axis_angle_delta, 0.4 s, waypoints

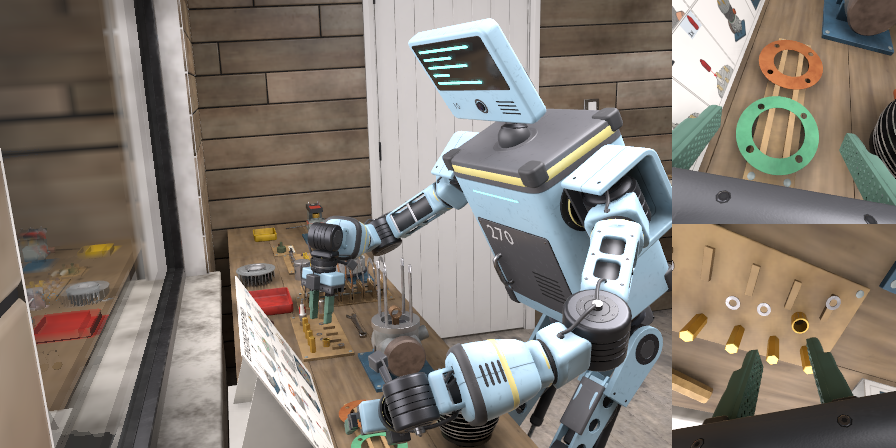R 503 -274 83, 14 5 -99, -40 92 -1, 42. L 571 252 82, -11 -78 -62, -99 16 -2, 110. Base. Camera 960 1148 672, -33 -92 -23, -93 35 -6

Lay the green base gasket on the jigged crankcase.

right position: -0.9 1.7 0.1; rotation: 0.26 -0.13 -0.96 3.2
left position: 0.0 0.0 -0.1; rotation: 0.15 -0.68 -0.72 0.3
base: 0.0 0.0 0.0
